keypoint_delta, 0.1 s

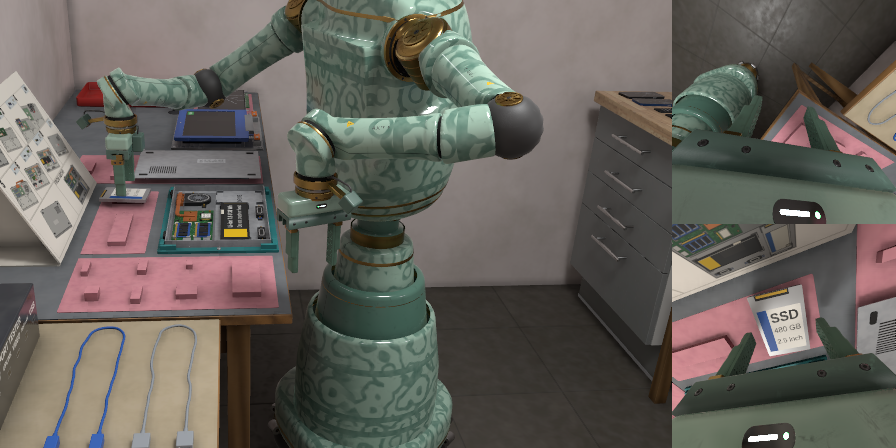R -437 603 1559, 0 100 0, -5 0 100, 85. L -12 551 1111, 0 100 1, -88 0 -47, 60. Base. Camera 1446, 2 40 92, 100 -5 0

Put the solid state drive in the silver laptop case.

R500504500499501506500501493 L500500500 B500500500
